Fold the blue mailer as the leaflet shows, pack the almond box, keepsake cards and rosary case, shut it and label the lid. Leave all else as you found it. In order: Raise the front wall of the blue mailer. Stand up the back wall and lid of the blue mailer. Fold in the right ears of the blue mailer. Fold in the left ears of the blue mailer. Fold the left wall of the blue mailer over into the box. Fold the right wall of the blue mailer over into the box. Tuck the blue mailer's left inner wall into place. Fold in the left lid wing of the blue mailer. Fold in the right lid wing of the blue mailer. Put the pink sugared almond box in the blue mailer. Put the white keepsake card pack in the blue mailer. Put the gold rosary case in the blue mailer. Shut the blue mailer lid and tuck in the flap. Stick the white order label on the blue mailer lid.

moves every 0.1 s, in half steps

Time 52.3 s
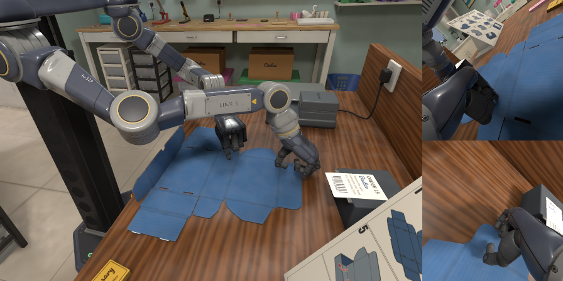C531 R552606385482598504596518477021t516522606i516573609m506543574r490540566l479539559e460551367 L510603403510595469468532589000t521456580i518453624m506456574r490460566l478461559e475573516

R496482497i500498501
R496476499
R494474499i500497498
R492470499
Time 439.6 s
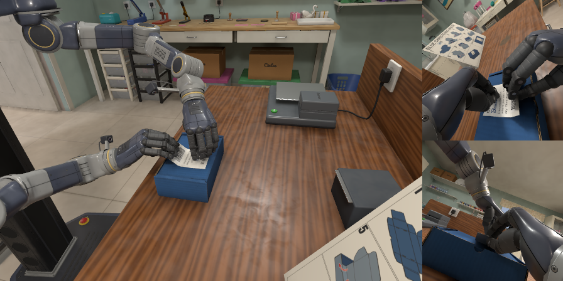C531 R472584387591538518540409492005t513537625i520557625m504557624r487554622l473556609e411559309 L487587384505598481479519596000t512453622i521453624m504450624r487449622l472447609e443532484

R500494498t502492499i500506500m500506500r500510500l500509500
R492496501t502492499m500505500l499509500
R483498503t502494499i501503500r500506500l500507500
R477498504t503499499m500502501
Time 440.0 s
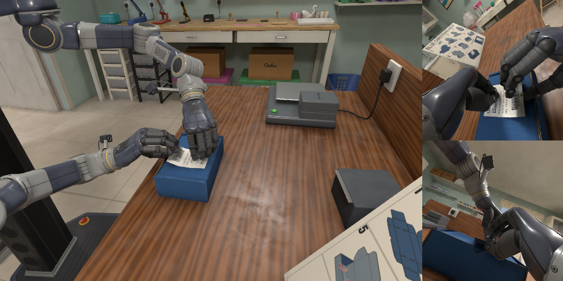C531 R471583387591538517540408492020t513527624i521562625m504562625r487564622l472565609e410559309 L487587384504598481479519596000t512453622i521453624m504450624r487449622l472447609e443532484

R471498505
R463498503t504501499
R459494501t504502499
R459486491499498504500t505502500i500501501 Lt506477488
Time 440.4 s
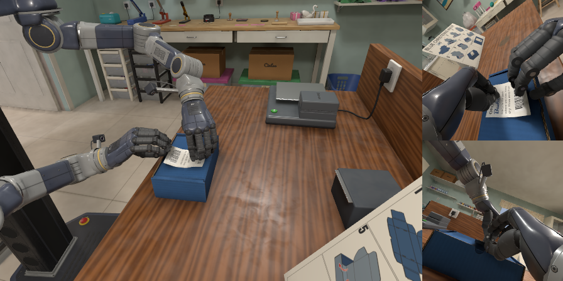C531 R465582387591538518540409493020t516528624i521563625m504563625r487564622l472566609e409560308 L487587383504598481480519596000t512452622i521452625m504450624r487449622l472447609e443532484

R468480474499500506500t503502500
R480474454496500509500t499502501e490450455
R483466438494500513500
R485460424491500517500
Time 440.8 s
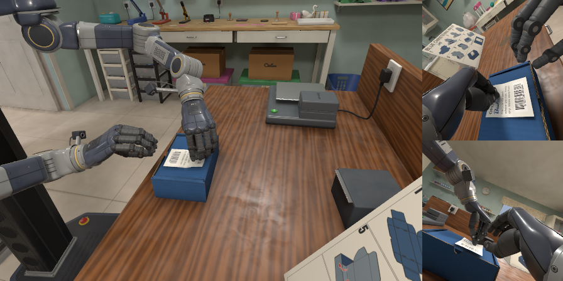C531 R459576376587546516547412496018t516530625i521564626m504563625r487564622l472566609e406550298 L487587383504598481480519596000t512452622i521452625m504450624r487449622l472447609e443532483

R489456417488498520500t499500500
R491456413488498524500e430366428
R493458413485500526500e392372436 Le498512498
R493458413485500526500e363378451
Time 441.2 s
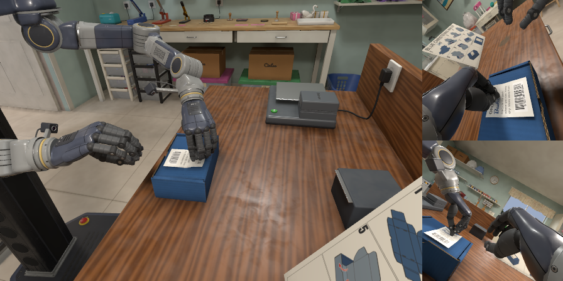C531 R456566356577563511563422505018t515530625i521564626m504563625r487564622l472566609e389522283 L487587383505598481480519596000t512452622i521452625m504450624r487449622l472447609e443532484

R492460419487498526500e365376480
R494476452493498517500
hold
hold
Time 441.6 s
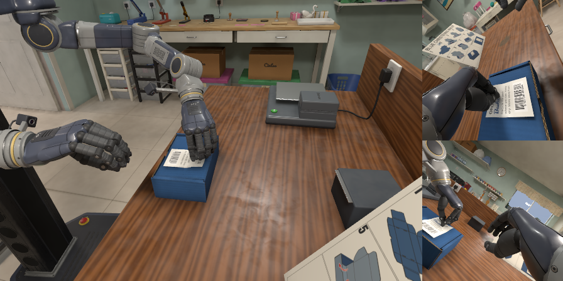C531 R454562348570571509570429508018t515530625i521564626m504563625r487564622l472566609e370504281 L487587383505598481480519596000t512452622i521452625m504450624r487449622l472447609e443532483

hold
hold
hold
R504502501
R508504501
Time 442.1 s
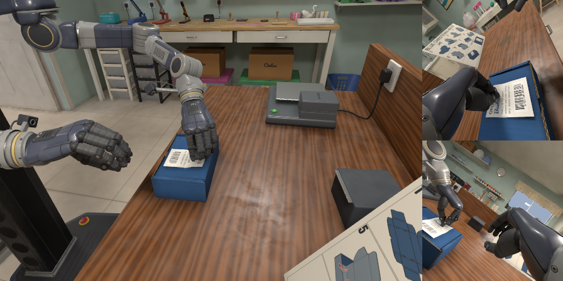C531 R454562348570571509570429508018t515530625i521564626m504563625r487564622l472566609e371505281 L487587383505598481480519596000t512452622i521452625m503450624r487449622l472447609e443532484

hold
hold
hold
L493516505504498503500
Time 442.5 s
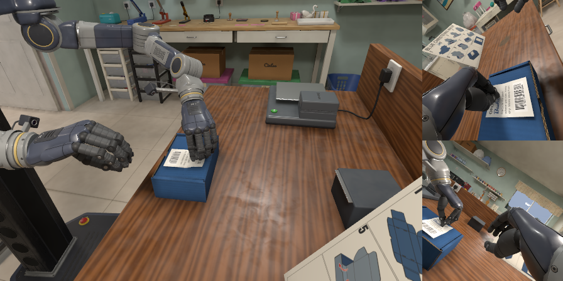C531 R455563348570571509570429508018t515530625i521564626m504563625r487564622l472566609e371505281 L487587383505598482479519596000t512452622i521452625m503450624r487449622l472447609e443532484

L481502503504494503500
L469494503502494502500i498514493
R496498501 L463490503502496500500
L467494504500496500500e498476512
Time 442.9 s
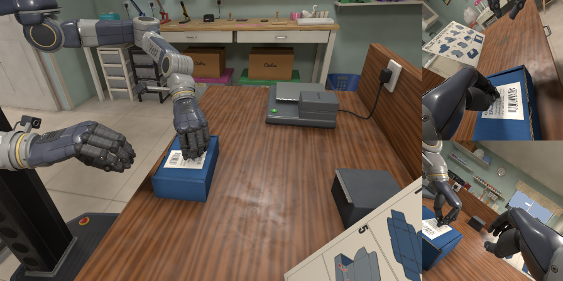C531 R456563347570571509570429508018t515530625i521564626m504563625r487564622l472566609e371505281 L481586383505598483475517595000t512451621i522453624m503449625r487449622l472447609e443527486

L471506503t506479489i498512494m501509496
L481520503
L489524502t506480490
L487510502t508482491i501511495m502508496
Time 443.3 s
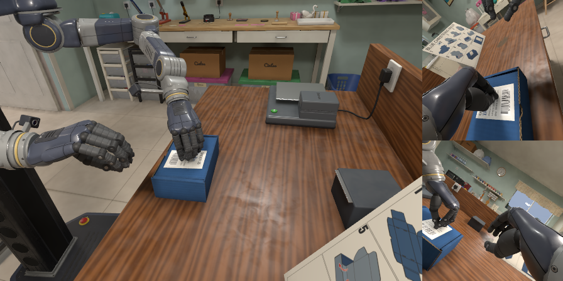C531 R455563348570571509570429508018t515530625i521564626m504563625r487564622l472566609e371505281 L478587384506598482474519595000t509452621i518453624m502448625r487449622l472447609e442526488

L484496499t506489494i503506497m502505498
L477490492t505497498i504501500m501503499
L472488485t504504501i504497502m501502500
L472498487t502504501e506478487
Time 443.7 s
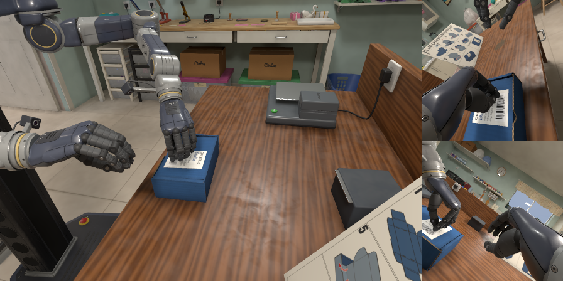C531 R455563347570571509570429508018t515530625i521564626m504563625r487564622l472566609e371505281 L473585381504598483475517595000t512454621i522451625m503448626r487449622l472447609e442523487

L477510490i501498501m500501500e504484491
L483520493e504506491
L490524498t501502500
L495508507
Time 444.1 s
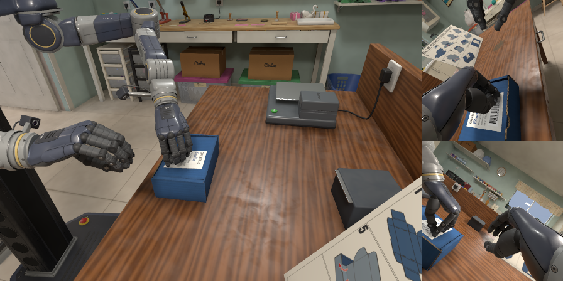C531 R455563347570571509570429508018t515530625i521564626m504563625r487564622l472566609e371505281 L471587380505598482475519595000t513456621i523450626m503449625r487449622l472447609e443521486

L495492517
L499486528
L504486535
L503498537i500501500e487504526
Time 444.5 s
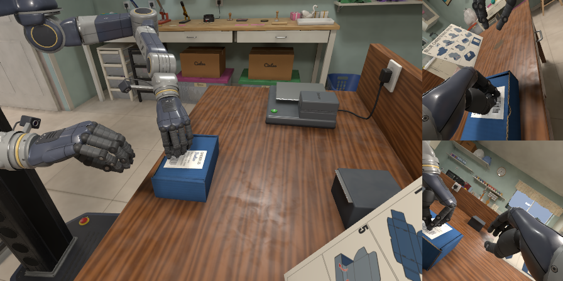C531 R455563347570571509570429508018t515530625i521564626m504563625r487564622l472566609e371505281 L472585386505598483475518595000t512456621i523450626m502448626r487449622l472447609e441521491

L502512533m501501500e488512522
L502522523t501500501
L502524513i499501500
L504510509m500501500
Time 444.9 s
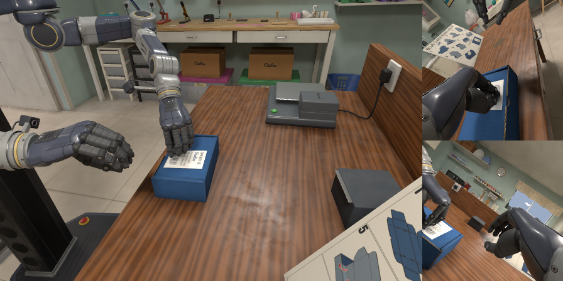C531 R455563347570571509570429508018t515530625i521564626m504563625r487564622l472566609e371505281 L472587389505598482475519595000t513457622i523450626m503448626r487449622l472447609e439524495

L513494508t501499500
L528486503
L536482494m500502499
L540488493m501502499e512506476
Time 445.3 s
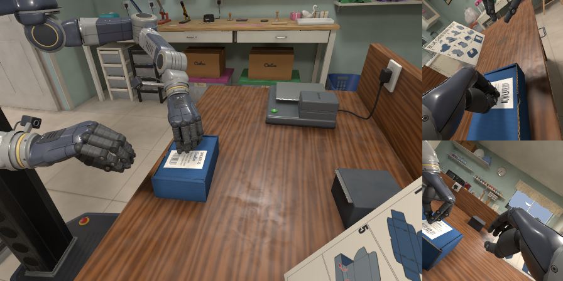C531 R456563348570571509570429508018t515530625i521564626m504563625r487564622l472566609e371505281 L479585389504598483475517595000t513457622i522451625m503449626r487449622l472447609e440525493

L542498493
L538508495
L527516497
L516522499m500502499
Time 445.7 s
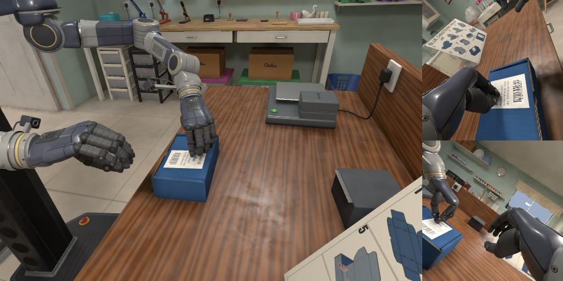C531 R455563347570571509570429508018t515530625i521564626m504563625r487564622l472566609e371505281 L486586387504598483475518595000t513457622i522451625m504450625r487449622l472447609e442529488

L506524499
L501512496t501494498i500503499m500501500
L500498490t503483493i499509496m500504498
L498490475t505473487i498515493m501507496
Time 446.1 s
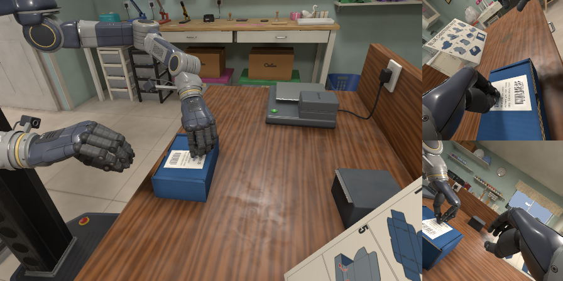C531 R456563348570571509570429508018t515530625i521564626m504563625r487564622l472566609e371506281 L487586386504598483475517595000t513455622i522453624m504450625r487449622l472447609e442529487

L492488464t505474487e513480474
L488496465i499512494e514486470
L491508472t509475488i502511494
L495520481
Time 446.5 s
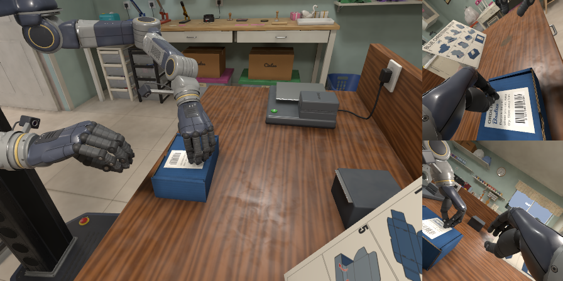C531 R455563347570571509570429508018t515530625i521564626m504563625r487564622l472566609e371505281 L485586378505598483475518595000t511452621i519455624m504448626r487449622l472447609e445527481

L498528489
L496528497
Lt506485493i501507497m500507498
L496526499t506493497i502503500m500504500
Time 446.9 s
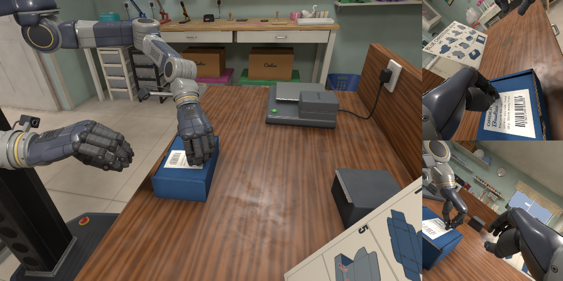C531 R455563348570571509570429508018t515530625i521564626m504563625r487564622l472566609e371505281 L485587377506598482474519595000t512452621i522454624m504449624r487449622l472447609e445528480

Lt504502500i502498501m499501501
Rt500497500i500503500m500504500r500504500l500504500 L495522503t503505501i501496502m499499502
Rt500488500i500512500m500512500r500510500l500512500 L495508503t503512502i502490504m499491504r500493501l499494501
Rt500485500i500515500m500513500r501510500l501513500 L495490507t503524502i502477504m498483503r500483501l498484502
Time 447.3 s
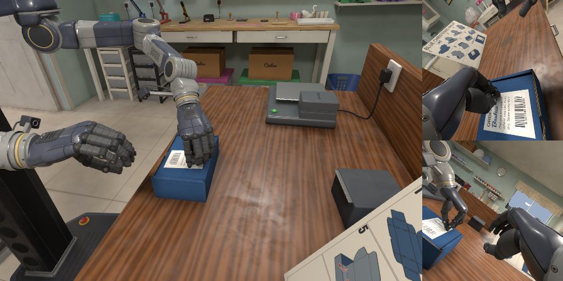C531 R455563347570571509570429508033t515523625i521571626m504571625r487571622l472574609e371505281 L485587377505598483475518595000t514458622i524447626m503447625r487445622l471443610e445528480

Rm500511500r500511500l500509500 L495474515t502530502i502473502m498474503r500474501l500475500
Rl500505500 L493460527t500525501i499476500m500478501r500482499e493472525
L488456547t500513500m501487500l502489499
L485458562t500504500i498492498m502494499r500495499l501495499
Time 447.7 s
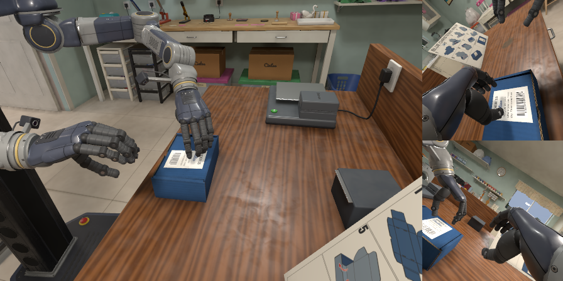C531 R455563347570571509570429508049t515515625i521579626m504579625r487579622l473581609e371505281 L484579385505598483475518595051t515487624i523421627m502421627r487423622l472420610e443523486

L485460574i499498498
L484462580i499500499e466484567
L483460582m500500499
L483460582
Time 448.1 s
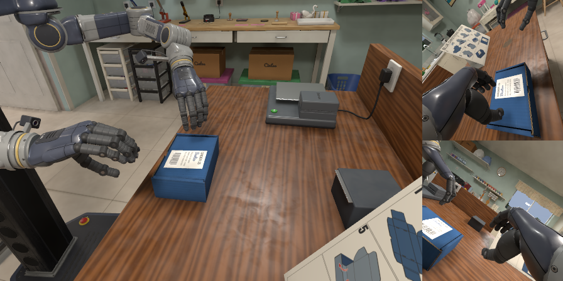C531 R455563348570571509570429508050t515515625i521579626m504579625r487579622l473582609e371505281 L481570403505598483475518595052t515487624i522420626m503420626r487420622l472418609e435520501

L481462582t500499501i499501500m501501500e453494559
L481462582m501501500e452488552
L483460582e451490548
L484464576i500500499e454496541
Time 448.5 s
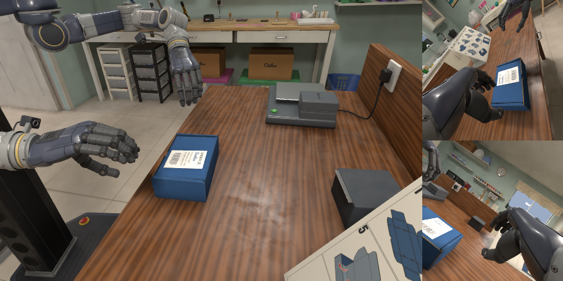C531 R455563348570571509570429508050t515515625i521579626m504579625r487579622l473582609e371505281 L477561421505598483475518595051t515486625i521421626m504421626r487420622l472418609e424518514

L490478547
hold
hold
hold
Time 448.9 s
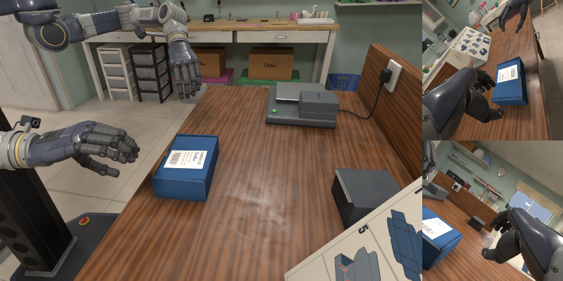C531 R456563347570571509570429508050t515515625i521579626m504579625r487579622l473582609e371505281 L477560425504598483475518595051t515486625i521421625m504421626r487420622l472418609e420518517

hold
L498498502
R496498501
R494496501 L498498502
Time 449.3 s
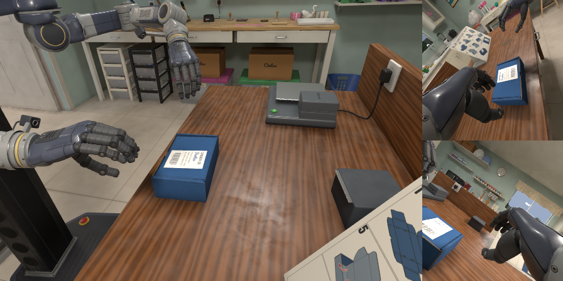C531 R455563348570571509570429508050t515515625i521579626m504579625r487579622l473582609e371505281 L477559425504598483475518595051t515486625i521421625m504421626r487420622l472418609e420518517

L498498502
hold
hold
hold
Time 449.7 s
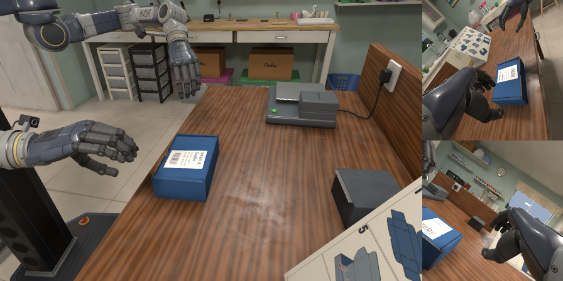C531 R455563348570571509570429508050t515515625i521579626m504579625r487579622l473582609e370505281 L477559425504598483475518595051t515486625i521421625m504421626r487420622l472418609e420518517

hold
hold
hold
hold
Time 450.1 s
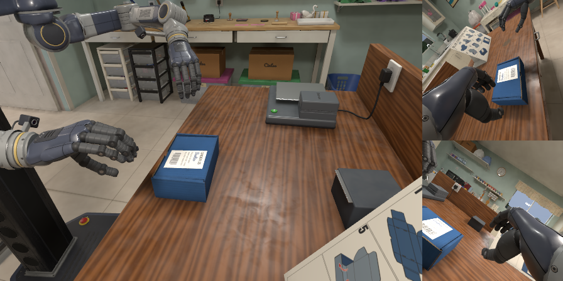C531 R455563348570571509570429508050t515515625i521579626m504579625r487579622l473582609e370505281 L477559425504598483475518595051t515486625i521421625m504421626r487420622l472418609e420518517

done
